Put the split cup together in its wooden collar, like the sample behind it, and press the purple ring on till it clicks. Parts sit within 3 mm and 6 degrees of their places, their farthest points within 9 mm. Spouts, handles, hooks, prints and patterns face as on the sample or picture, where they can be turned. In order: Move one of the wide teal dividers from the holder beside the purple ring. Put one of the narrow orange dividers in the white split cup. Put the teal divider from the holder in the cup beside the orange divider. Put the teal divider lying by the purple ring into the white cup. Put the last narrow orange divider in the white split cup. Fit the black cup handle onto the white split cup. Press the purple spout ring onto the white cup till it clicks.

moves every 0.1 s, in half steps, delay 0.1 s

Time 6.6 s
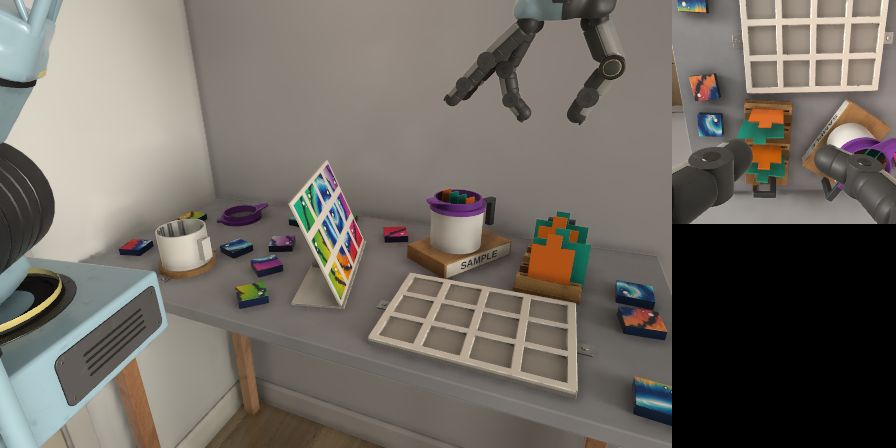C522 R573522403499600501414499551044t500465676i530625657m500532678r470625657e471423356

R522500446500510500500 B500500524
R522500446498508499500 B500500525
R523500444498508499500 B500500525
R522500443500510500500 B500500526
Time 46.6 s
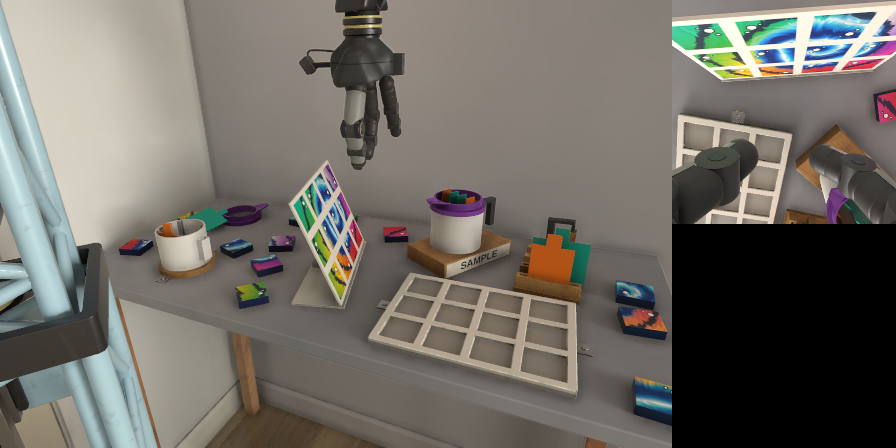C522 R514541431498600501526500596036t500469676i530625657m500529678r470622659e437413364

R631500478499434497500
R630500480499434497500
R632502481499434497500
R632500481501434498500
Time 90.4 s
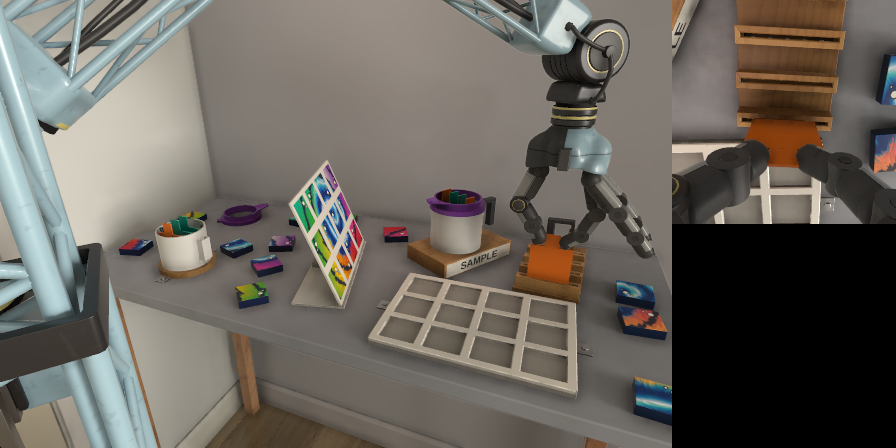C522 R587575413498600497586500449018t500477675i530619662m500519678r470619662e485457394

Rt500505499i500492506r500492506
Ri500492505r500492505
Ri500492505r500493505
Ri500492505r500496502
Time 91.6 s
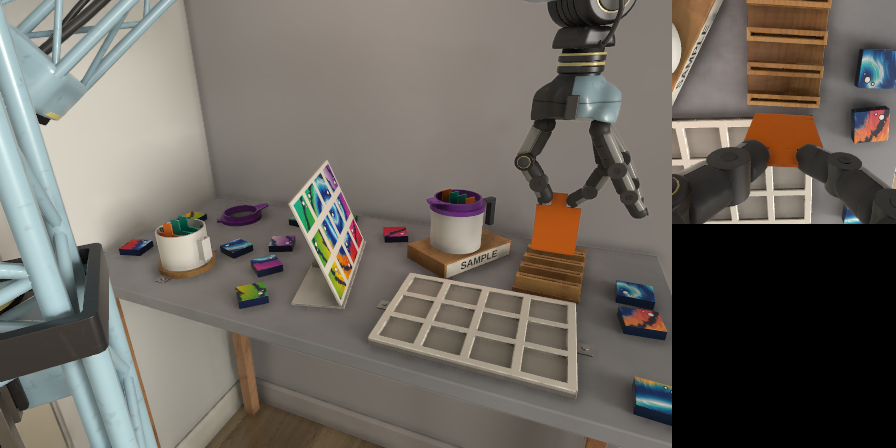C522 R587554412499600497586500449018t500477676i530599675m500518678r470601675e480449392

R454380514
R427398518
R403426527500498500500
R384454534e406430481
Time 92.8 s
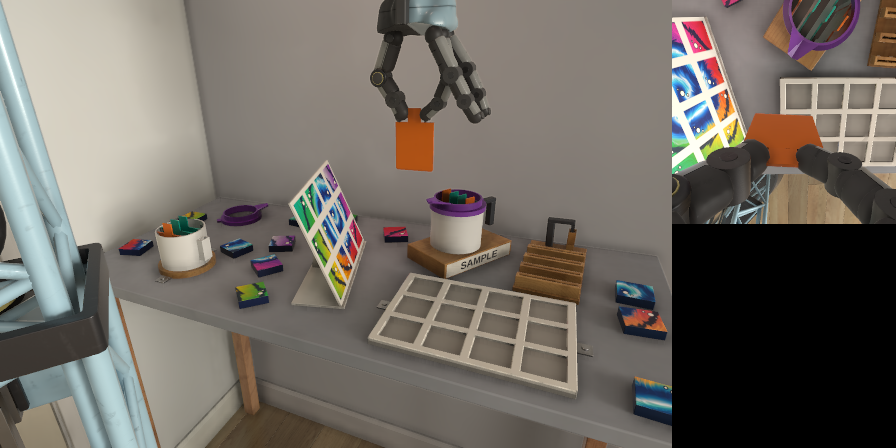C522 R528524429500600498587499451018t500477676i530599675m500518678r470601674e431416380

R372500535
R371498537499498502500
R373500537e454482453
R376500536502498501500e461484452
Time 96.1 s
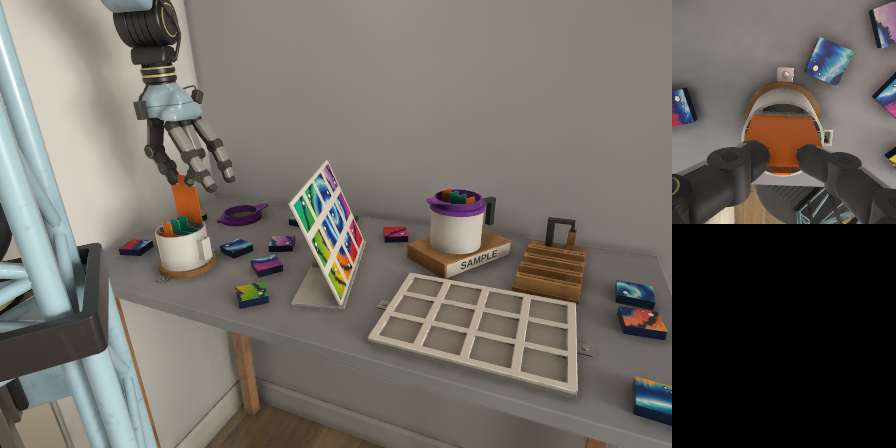C522 R421556460502600502590499456018t500478675i530594676m500519678r470601674e410409373

R500508500
R500508500
hold
hold
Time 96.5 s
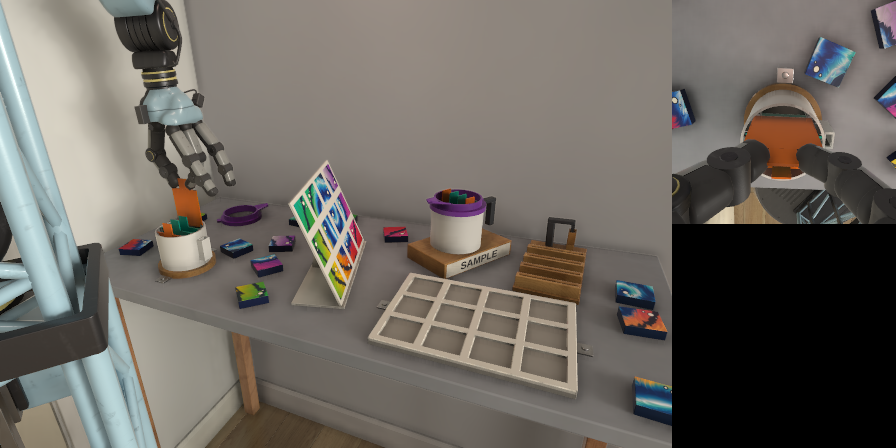C522 R421557460502600502590499456018t500478675i530594676m500519678r470601674e410410374

hold
R500512500
R500526500
R500544500e523512531
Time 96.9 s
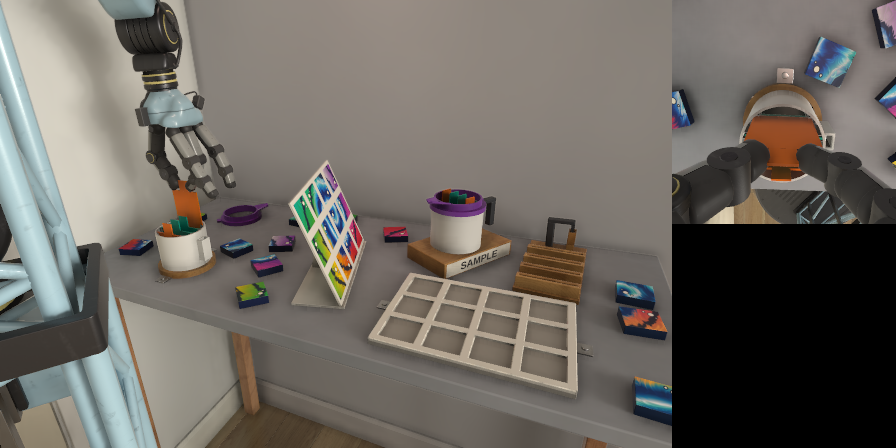C522 R421559460502600502590499456018t500478675i530594676m500519678r470601674e410410374

R500556500
R500564500500500500500
R500562500e527520547
R500546500e523516535
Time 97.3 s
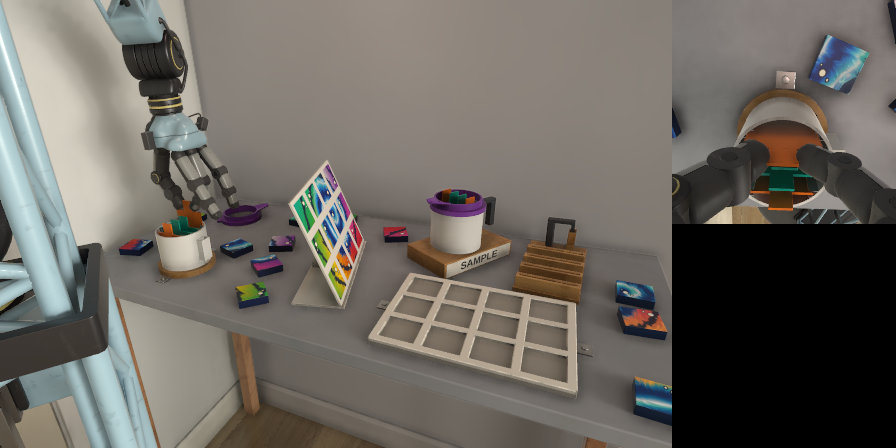C522 R421570460502600501590499456018t500478675i530594676m500519678r470601674e415413382

R501530498500500500500e514512523
R498514499
hold
hold
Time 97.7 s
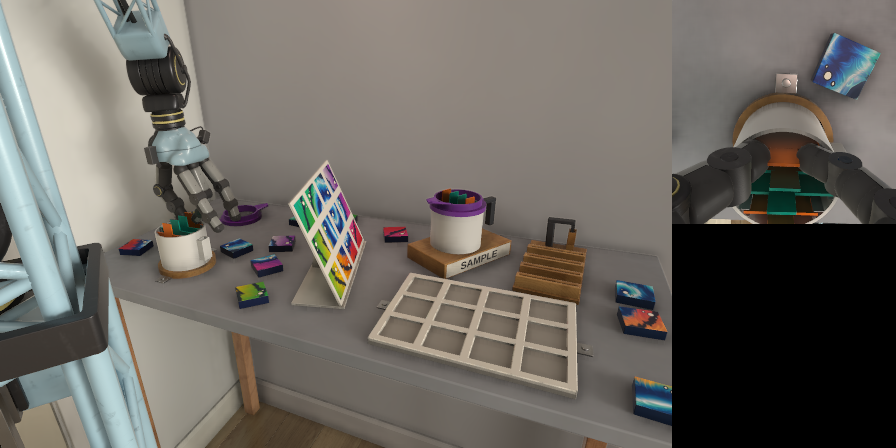C522 R421576460501600501590499456017t500478675i530594676m500519678r470601674e418415388

R500502500t500502499m500495498r500504498
Rt500501500m500500501r500501500
Rt500499500m500501500
hold
Rt500498500m500501500
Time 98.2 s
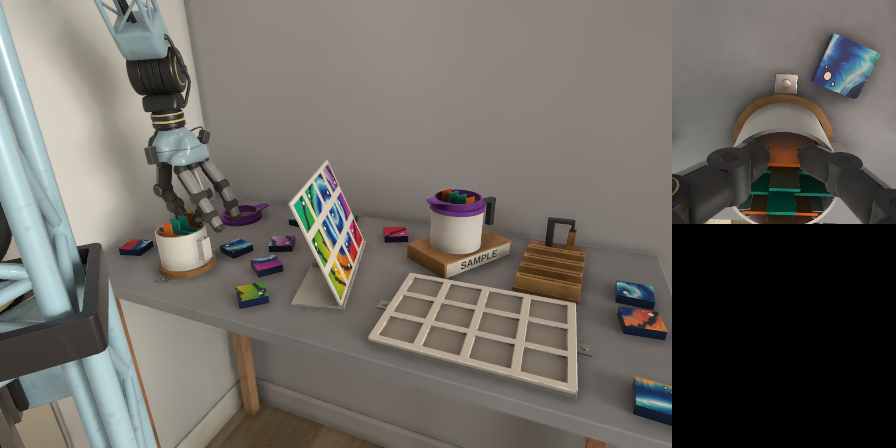C522 R421576460502600501590499456018t500478675i530594676m500520678r470602674e418415387

Ri500502499m500502500r500503498
Rt500493500i500507497m500507500r500507496
Rt500488501i500515492m500512500r500513492
Rt500486501i500522487m500513500r500517488
Rt500486501i500519488m500511500r500512492
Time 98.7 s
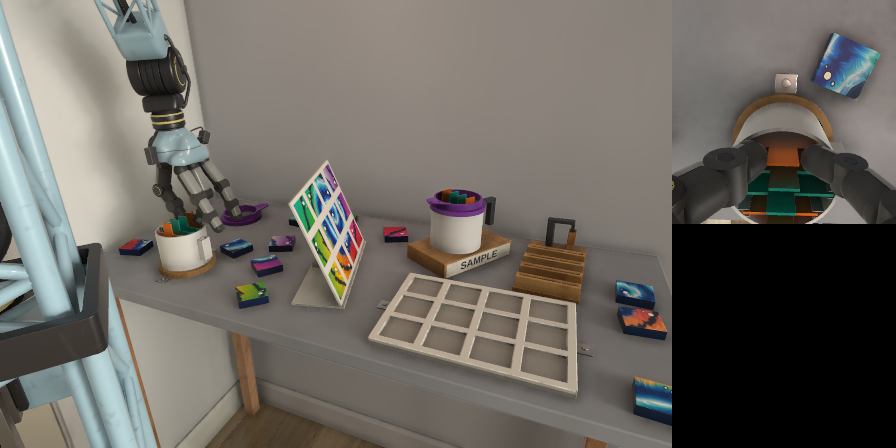C522 R421576460502600501590499456026t500475674i530601673m500524677r470604673e418415388

Rt500487502i500515490r500515488
Rt500495502i500509492m500502501r500513489
Rt500499501i500505496m500499500r500509492
Rt500505500i500498501m500493499r500500499
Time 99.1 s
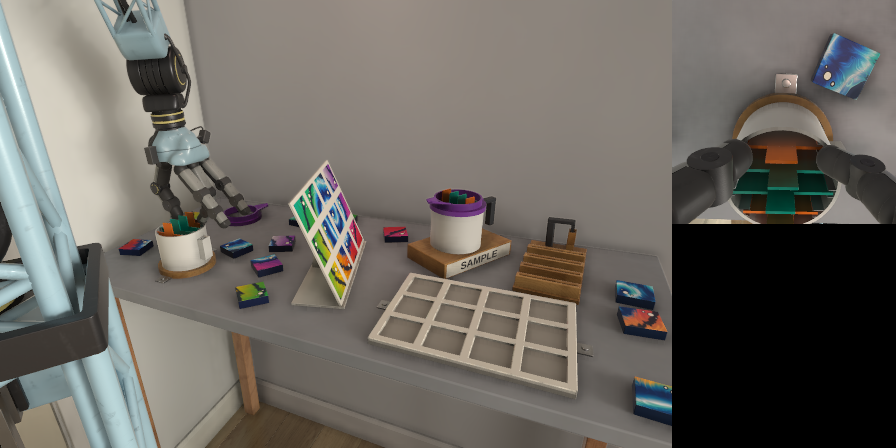C522 R421576460501600502590500456046t500465675i530622659m500534678r470620661e418415387

Rt500506499i500492506m500491498r500492506
Rt500506499i500493506m500492498
Rt500506499i500492506m500494499r500492506
Rt500505499i500492506m500496499r500492505
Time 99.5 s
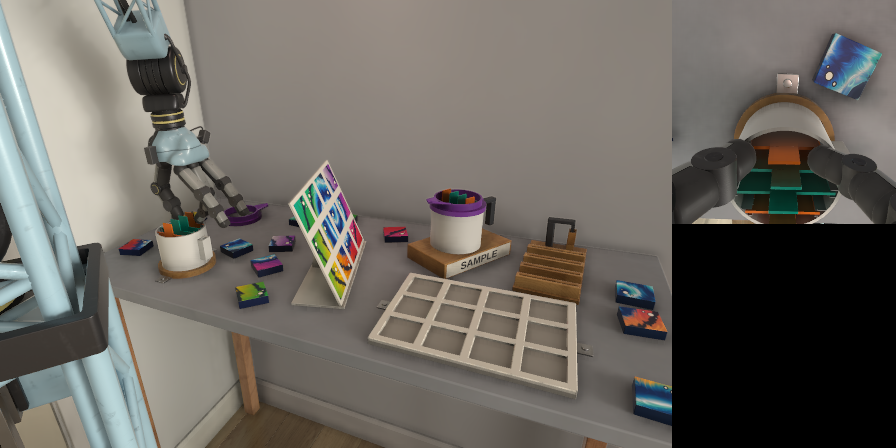C522 R421576460501600502590500456036t500468675i530618662m500527676r470619661e419415387

R501494498t500499501i500508493m500505502r500508494
R501478498t500497501r500509493
R503446499500500500500
R507412500501502503500t500498501i500505496m500502501r500505496
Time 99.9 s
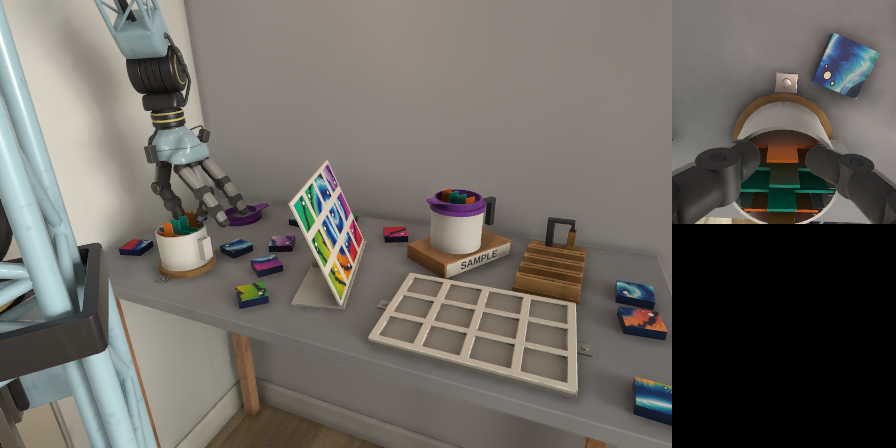C522 R421574460501600501590499456034t500470675i530620661m500527677r470619661e418415386

R524390499501506503500
R544384497501510503500
R573398496501518503500
R600422494500524504500
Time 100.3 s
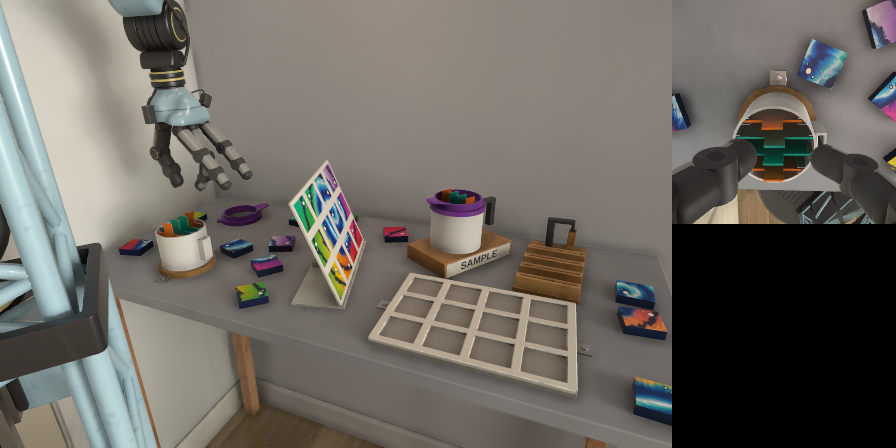C522 R426554460500600503588501452038t500468676i530625657m500530678r470625657e411409371

R622452494500530504500
R632478496502532504500
R636494493502534504500e548508514
R636498493502534501500
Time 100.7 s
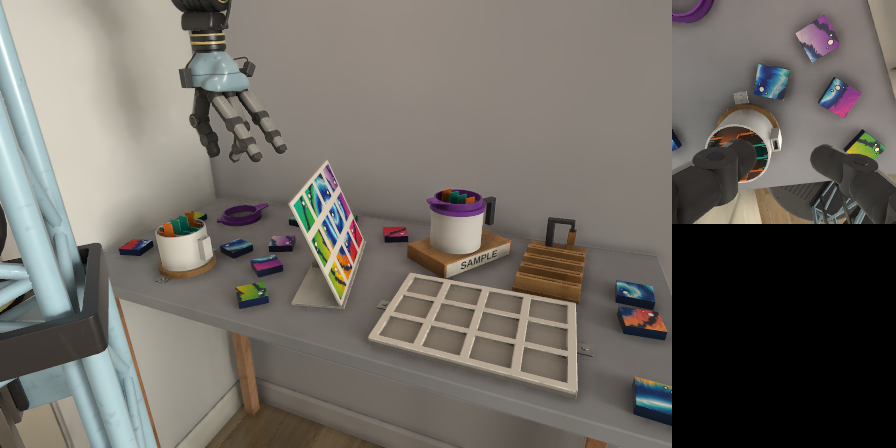C522 R448543459498600504577504437038t500468676i530625657m500530678r470625657e413409367

R636500493502534501500
R632500493502532501500
R632500493502534501500
R636502493503534499500
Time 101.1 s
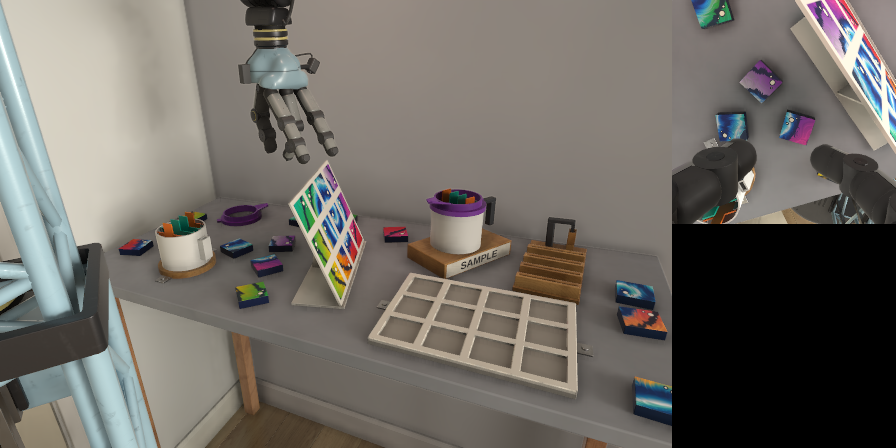C522 R475542457497600506560507420038t500468676i530625657m500530678r470625657e424411371

R634502494504534500500e564524519
R633500491504534500500
R635500492504534500500
R632500496503532499500
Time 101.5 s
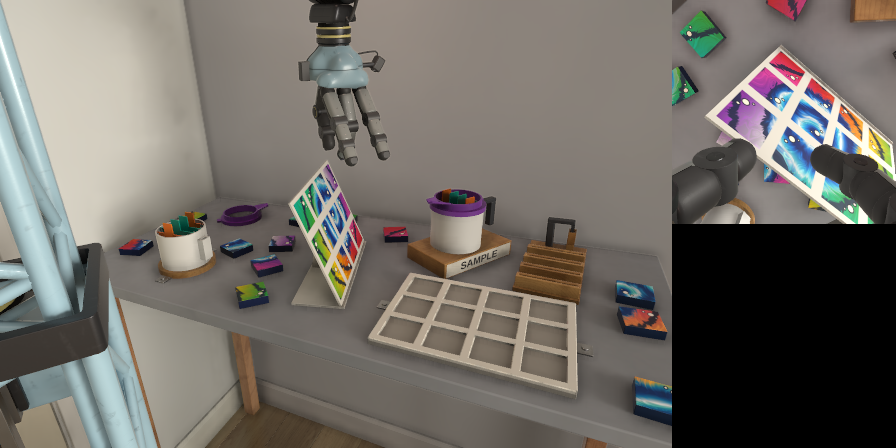C522 R502543456497600508539509408038t500468676i530625657m500530678r470625657e437416376

R634500494503532499500
R635500492503534499500e568536519
R633500491506534499500
R632500493506532499500
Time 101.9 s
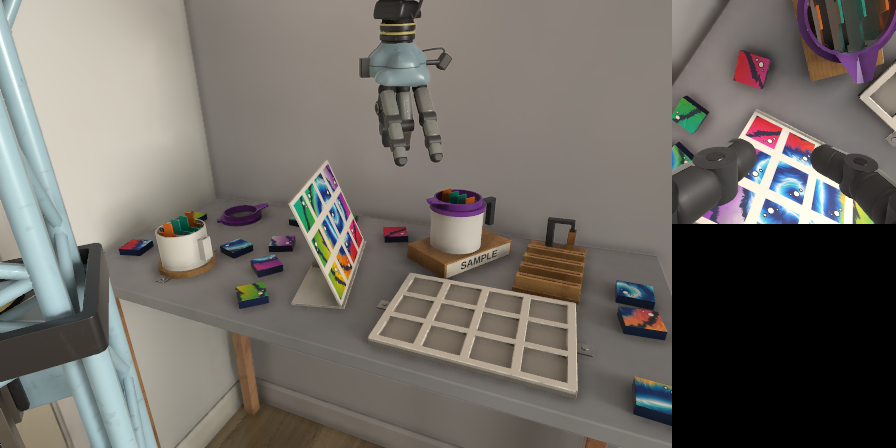C522 R526543455498599510520511403038t500468676i530625657m500530678r470625657e450423381

R631500494504532498500
R632500496504534498500
R632500496504534498500e574558518
R635500492504534498500
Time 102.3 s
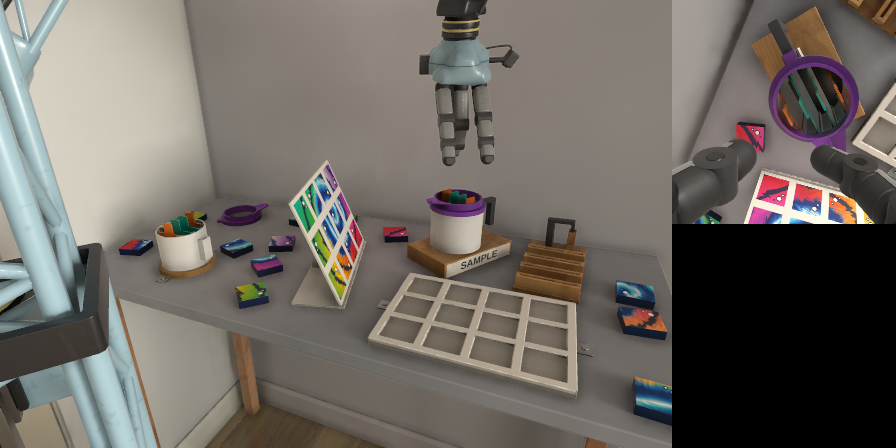C522 R553543453500599513497513401038t500468676i530625657m500530678r470625657e464433386

R632502493504534498500
R631506494505534496500
R628520495505532496500
R622542494505530496500
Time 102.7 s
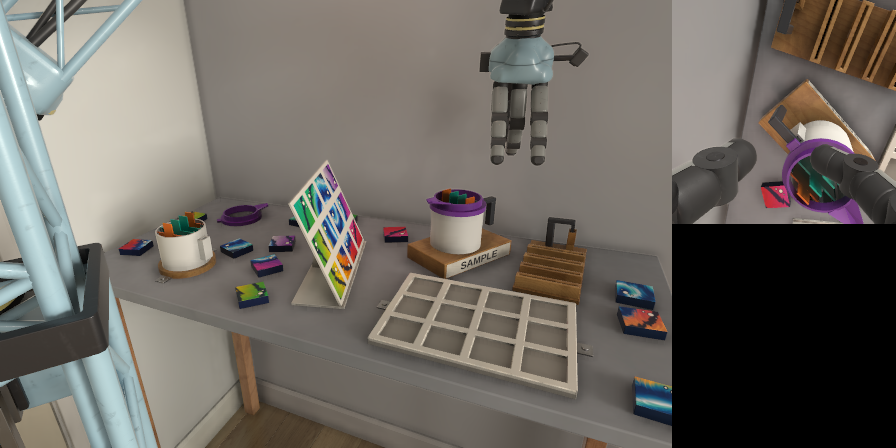C522 R584543452504599515471515406038t500468676i530625657m500530678r470625657e480448390

R603572498506526499500
R579598498505520496500
R552612497505512496500e544568501
R524612499505506496500e527544498
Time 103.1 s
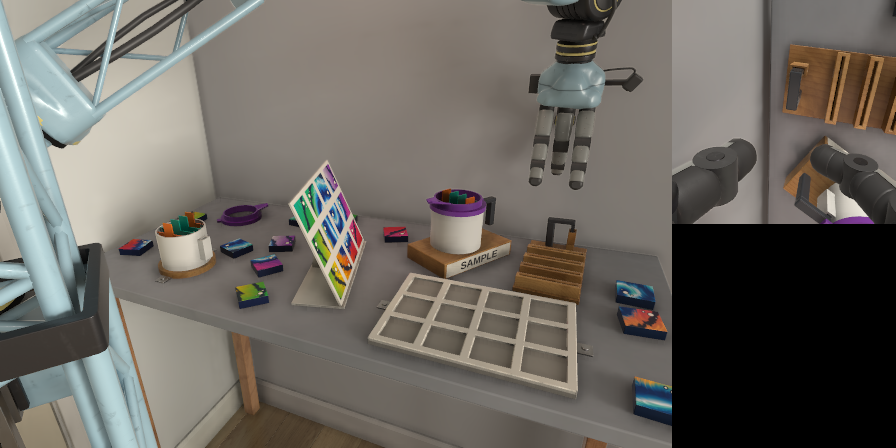C522 R605556450508598516454518413038t500468676i530625657m500530678r470625657e495469393

R509592501e516530501
R501566503e507518504
R498536503
R498520503
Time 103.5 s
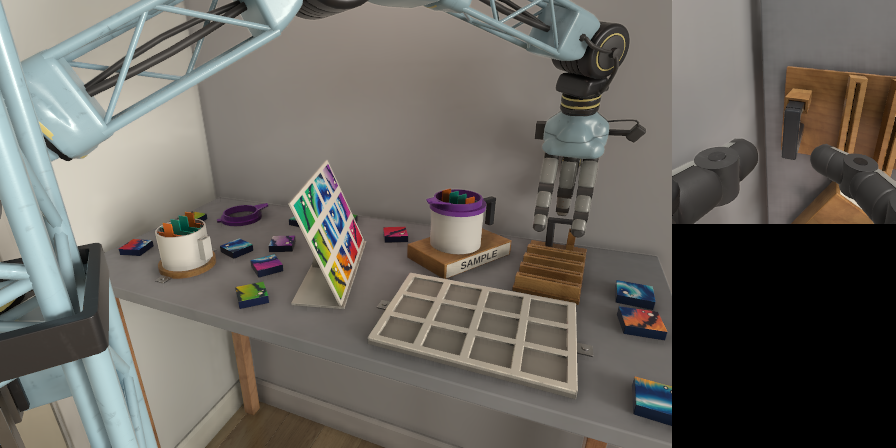C522 R609575450510598519452521415037t500469676i530625657m500530678r470625657e499476393

R499508502
hold
R499502502
hold
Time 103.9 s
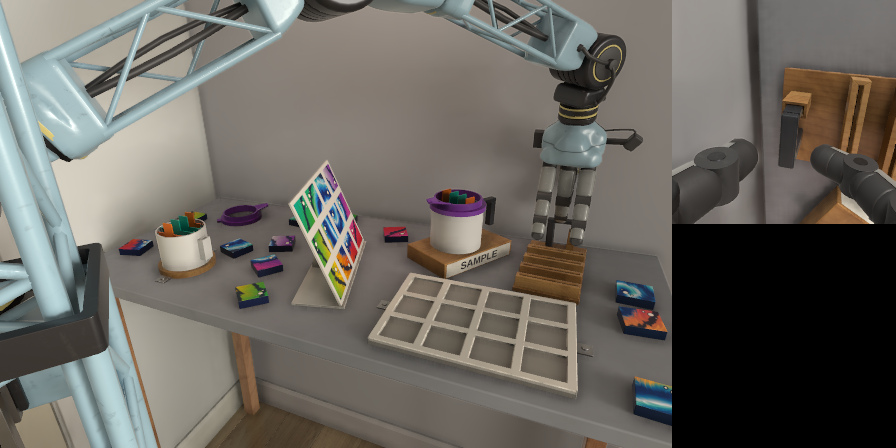C522 R609577450510598519452521415037t500469676i530625657m500530678r470625657e500477393

hold
R496510500497502501500t500504500m500496500
R495520497t500505500m500495500
R497528498500502500500t500505500m500495500
R500526500t500505500m500495500
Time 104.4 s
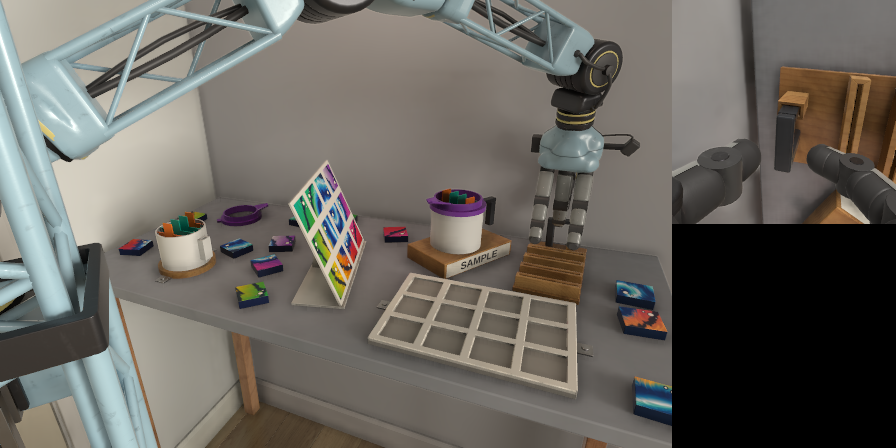C522 R608580450510598518451521415031t500472676i530625657m500526678r470625657e499477394

R500520500t500505500m500495500
R501514503t500505500m500495500
R501506503t500505500m500495500
R501502503t500505500m500495500
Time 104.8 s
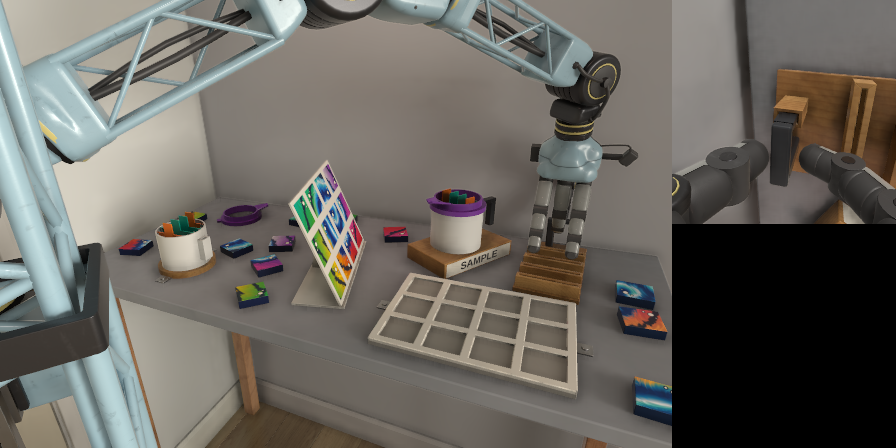C522 R608584450511598518451521416020t500477676i530625657m500520678r470625657e500479394

Rt500505500m500495500
Rt500505500m500495500
R500498500t500501500m500495500
Rt500503499i500499501m500496498r500499501
Rt500505497i500494505m500491496r500495504
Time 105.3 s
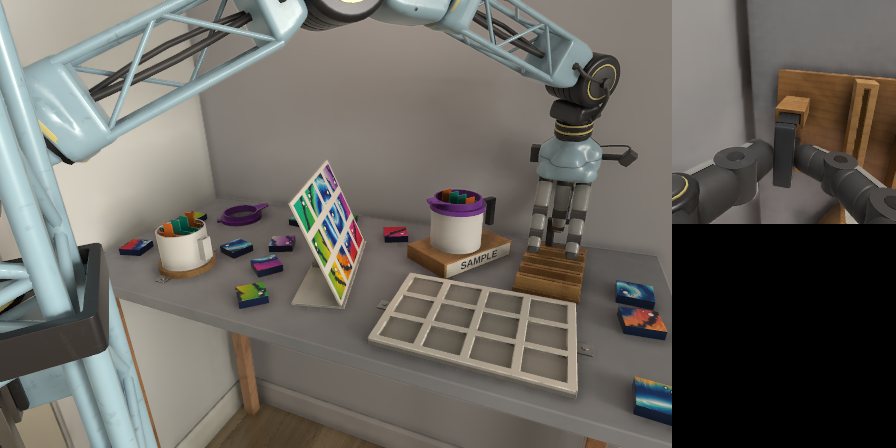C522 R609584451511598518451521416012t500481676i530625657m500516679r470625657e500479394

Rt500508496i500493506m500488494r500493506
Ri500493506r500493506
Rt500508498i500492506r500492506
Ri500492506m500489496r500492506
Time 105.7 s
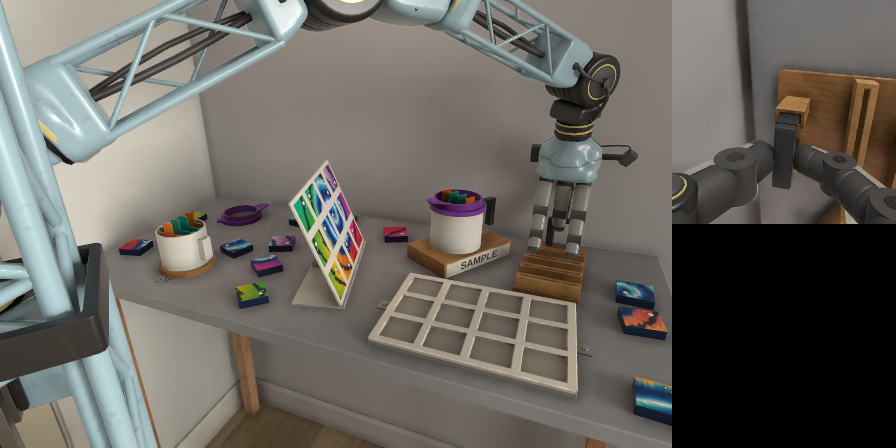C522 R609584451511598518450521416009t500482675i530619662m500515678r470619662e500479394

Ri500492506r500492506
Rt500507497i500492505r500492505
R500490500i500492505r500492505
R500474500
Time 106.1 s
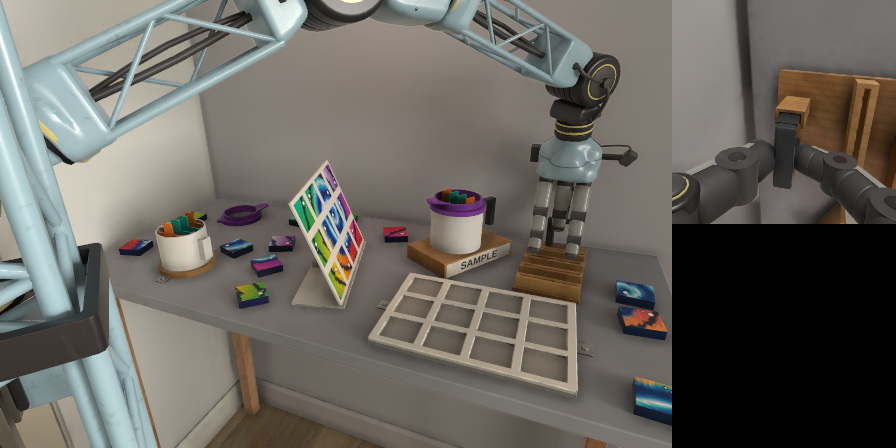C522 R609584451511598518451521416009t500483676i530609669m500515678r470609669e500479394

R500448500497500501500i500493504m500488495r500493504
R498420499
R497398501
R497384501499500502500i500497501r500497501
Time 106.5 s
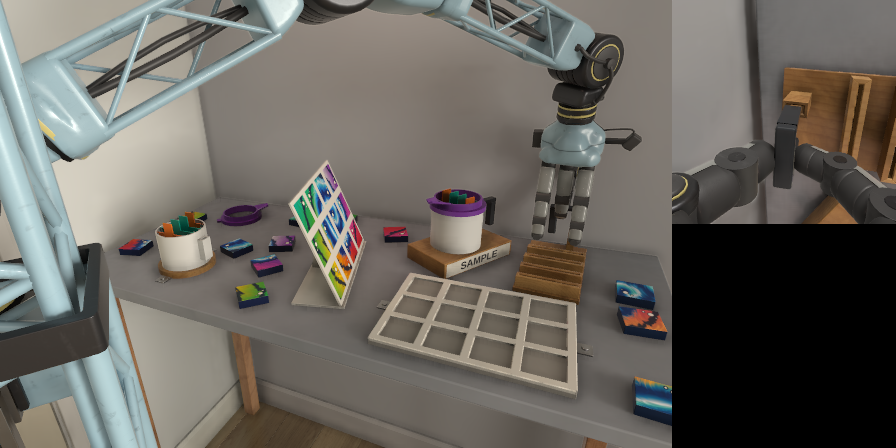C522 R609575451510598517450520415009t500483675i530601674m500515678r470601674e499476394

R488380500498494503500
R476378501496486502500i500497501r500498501e479458485
R447384498497472501500i500496501r500497501
R420400495497456501500
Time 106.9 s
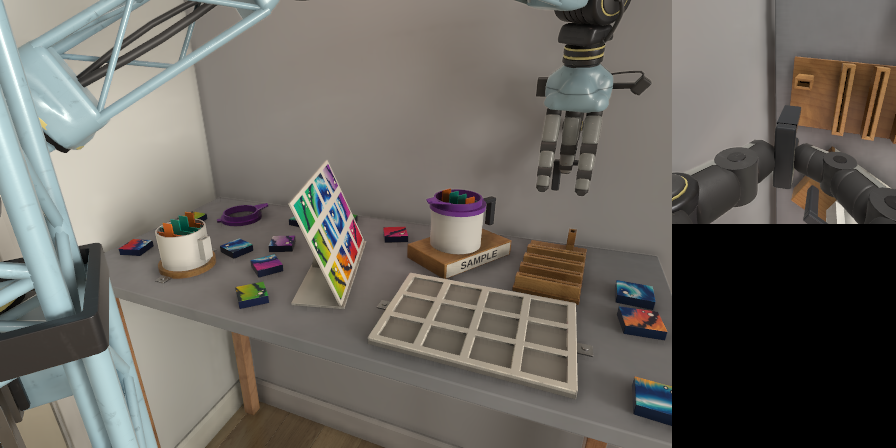C522 R606551451509598516454519413009t500483675i530598675m500515678r470598675e495468393

R395428494496442502500
R378458495496434502500
R369480494498430503500
R365494493496428502500e437422458
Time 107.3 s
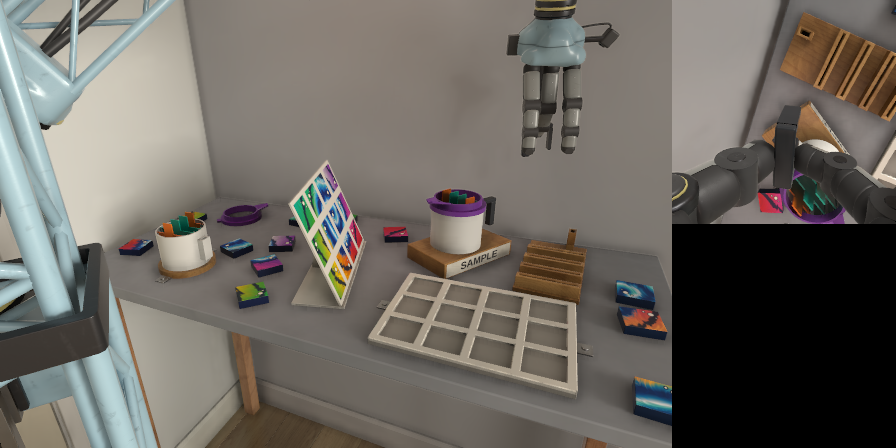C522 R587536450503599517488517402009t500483675i530594676m500515678r470595676e483449387

R365500493496426502500
R364502495496426502500
R364500495497426501500
R366500496497426501500
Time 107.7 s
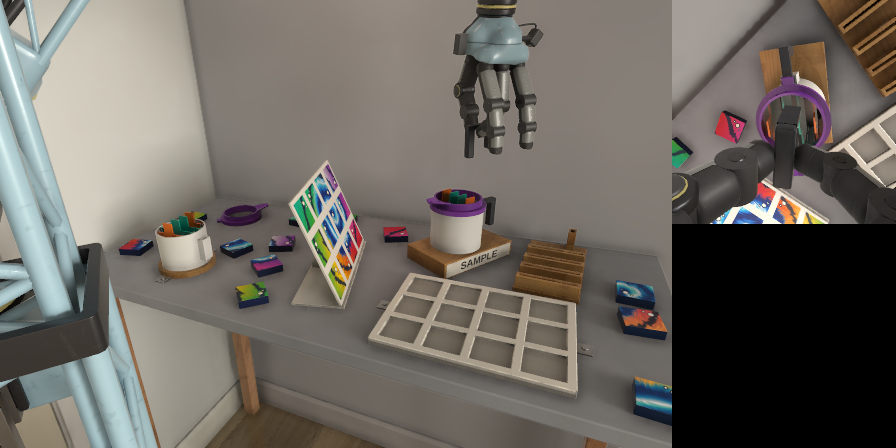C522 R560535449495599514537515408009t500483675i530594676m500515678r470595676e469434379

R364500495497426501500
R366500496497426501500e443460471
R364502495497426501500e444462469
R365500493497428501500e441464473
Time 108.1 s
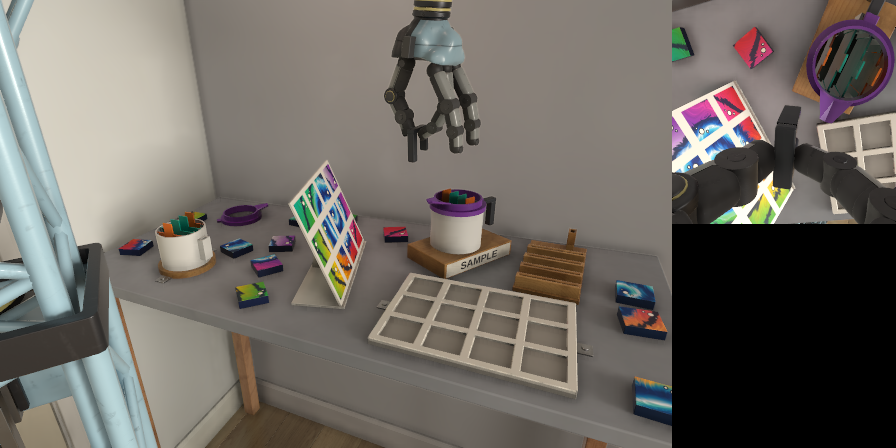C522 R532535448490599509578513439009t500483675i530594676m500515678r470595676e456424373

R364500495497428501500e437466477
R365500498498426499500e434468480
R366500496498426499500e433470479
R364498495498428499500
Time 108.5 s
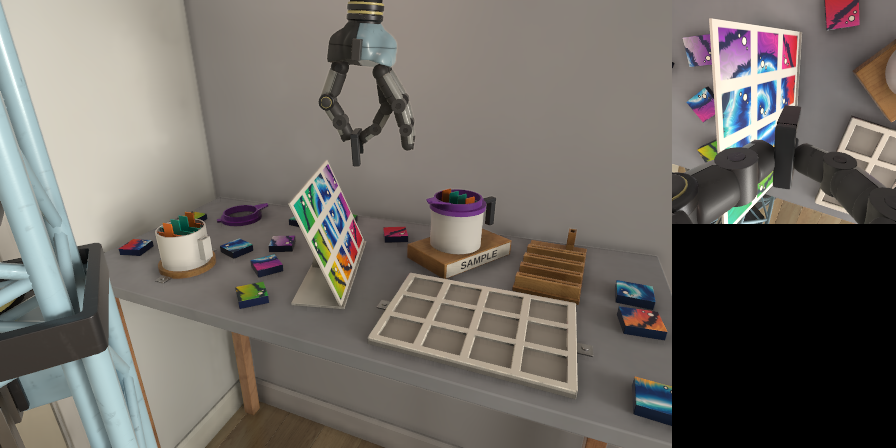C522 R505535447489599502598511485009t500483675i530594676m500515678r470595676e442416368

R364500495498428499500
R364500495500428500500
R366500496500428500500
R366502496500428500500
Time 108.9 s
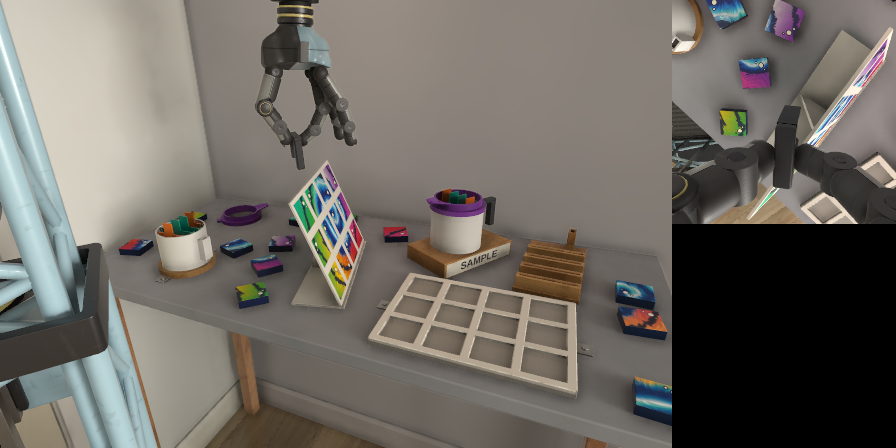C522 R478535446491600497593509536009t500483675i530594676m500515678r470595676e427411364

R367516497500430500500
R373538496500432500500
R392566496500440500500
R415592496502454501500e521506520
